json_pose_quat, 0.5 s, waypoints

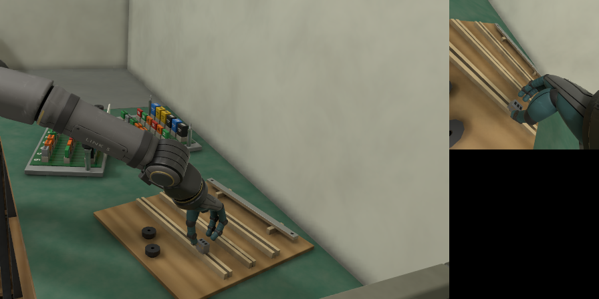R 576 -265 56, 0 1 -100, 98 22 0, 29, tips 13 18 104, 20 60 106, 5 60 105. Base. Camera 192 -976 590, 46 80 -39, 88 -46 11
{"arm": {"position": [0.576, -0.265, 0.056], "rotation": [0.002, -0.625, -0.781, -0.001], "gripper": 0.029, "thumb": [0.013, 0.018, 0.104], "index": [0.020, 0.060, 0.106], "middle": [0.005, 0.060, 0.105]}, "base": [0.000, 0.000, 0.000]}

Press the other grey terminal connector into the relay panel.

{"arm": {"position": [0.576, -0.266, 0.042], "gripper": 0.030, "index": [0.021, 0.061, 0.106]}}
